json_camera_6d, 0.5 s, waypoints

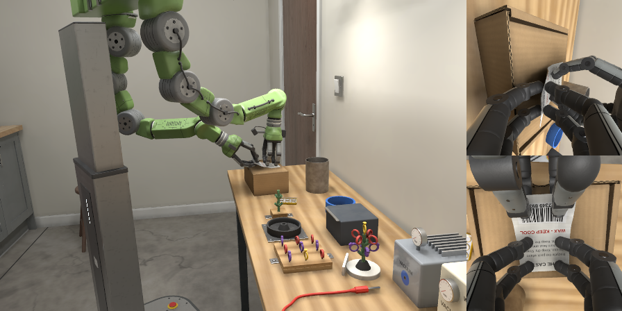R 155 25 1549, -6 97 23, -14 -24 96, 28, tips 19 -22 147, 18 22 146, -18 21 146, -18 -23 146. L 87 20 1537, 81 53 25, 57 -82 -11, 0, tips 19 8 146, 18 -8 146, -18 -9 147, -18 6 147. Base. Camera 1315, -5 -97 -24
{"right": {"position": [0.155, 0.025, 1.549], "rotation": [-0.988, -0.028, -0.151, -0.141, -0.239, 0.961], "gripper": 0.028, "thumb": [0.019, -0.022, 0.147], "index": [0.018, 0.022, 0.146], "middle": [-0.018, 0.021, 0.146], "ring": [-0.018, -0.023, 0.146]}, "left": {"position": [0.087, 0.020, 1.537], "rotation": [-0.149, -0.230, 0.962, 0.565, -0.818, -0.108], "gripper": 0.000, "thumb": [0.019, 0.008, 0.146], "index": [0.018, -0.008, 0.146], "middle": [-0.018, -0.009, 0.147], "ring": [-0.018, 0.006, 0.147]}, "base": [0.000, 0.000, 0.000]}

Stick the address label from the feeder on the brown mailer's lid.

{"right": {"position": [0.154, 0.032, 1.550], "rotation": [-0.987, -0.030, -0.161, -0.150, -0.229, 0.962], "gripper": 0.028, "thumb": [0.019, -0.022, 0.146], "index": [0.018, 0.021, 0.146], "middle": [-0.018, 0.022, 0.148], "ring": [-0.018, -0.020, 0.147]}, "left": {"position": [0.084, 0.019, 1.536], "rotation": [-0.140, -0.230, 0.963, 0.567, -0.816, -0.113], "gripper": 0.015, "thumb": [0.019, 0.015, 0.146], "index": [0.018, -0.016, 0.146], "middle": [-0.018, -0.020, 0.146], "ring": [-0.018, 0.016, 0.147]}, "base": [0.000, 0.000, 0.000]}
